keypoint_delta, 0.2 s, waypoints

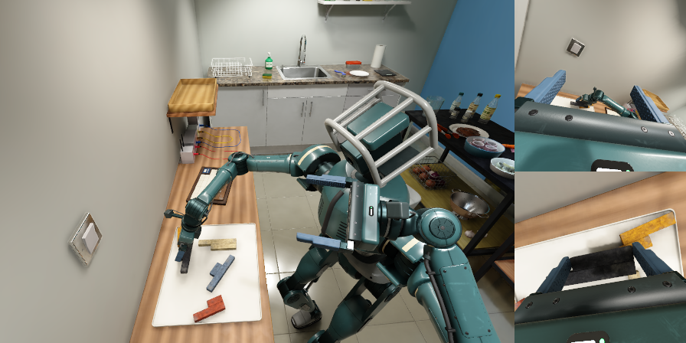R -283 807 606, -40 92 -3, -4 1 100, 103. L 99 343 347, -96 7 29, 24 -39 89, 110. Base. Camera 880, 0 60 80, 100 -1 0

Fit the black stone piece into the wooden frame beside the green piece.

R505500553500500512505499495 L500500500 B500500500
